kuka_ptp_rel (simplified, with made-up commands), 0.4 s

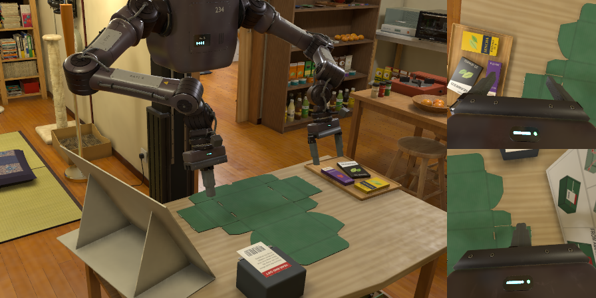R joints 47 58 -64 106 -68 -38 128, 491 -253 891, 34 -3 -94, -7 -100 1, 0. L joints 47 51 -63 101 -67 -39 122, 509 222 880, 34 0 -94, 0 -100 0, 110. Torso joints 799. Base. Camera 1357 -917 1494, -71 58 -40, 62 78 3

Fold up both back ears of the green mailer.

R: PTP_REL {A1 1.45, A2 -2.73, A3 -0.75, A4 -1.66, A5 -0.79, A6 -0.04, A7 -0.67}
R: GRIP(0.1)
SET_base({forward 0.1, left 1.7, turn_left -1.99})
